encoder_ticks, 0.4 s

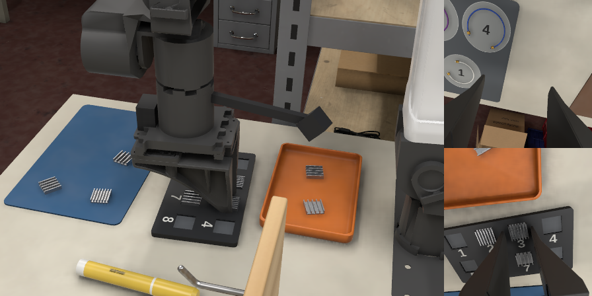R joints 3 3 126 52 90 -2, 276 -292 18, -1 0 -100, -9 100 0, 30. L joints 0 21 82 73 87 2, 396 290 109, 6 -5 -100, -2 100 -5, 75. Camera 160 218 454, 19 -79 -58, -97 -25 1
2078,2085,3477,2638,3073,2021,30,2047,2283,2986,2883,3037,2065,75

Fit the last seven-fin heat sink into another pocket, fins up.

2078,2085,3477,2639,3072,2021,16,2047,2283,2986,2883,3037,2065,75
